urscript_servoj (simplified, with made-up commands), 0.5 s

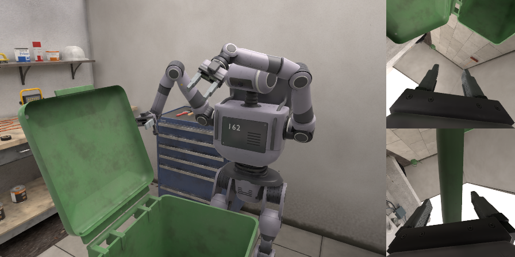R joints 155 19 112 130 104 97 37, 358 -472 1139, 97 21 -9, -19 96 19, 94. L joints 151 -2 -112 62 -64 65 -99, 508 -56 1371, 77 -20 -60, -9 90 -42, 56. Torso joints 378. Camera 1294 368 1522, -83 -47 -30, -49 87 1
right: servoj([2.6979, 0.3286, 1.9556, 2.2696, 1.8068, 1.6864, 0.6387])
right: rq_move(0)
left: servoj([2.6434, -0.0423, -1.9562, 1.0830, -1.1206, 1.1346, -1.7275])
left: rq_move(103)
set_torso([0.378])

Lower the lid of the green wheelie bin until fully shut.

right: servoj([2.6875, 0.4298, 2.0124, 2.2582, 1.8326, 1.7375, 0.5486])
left: servoj([2.6377, -0.1193, -1.9859, 1.0091, -1.1163, 1.1016, -1.7122])
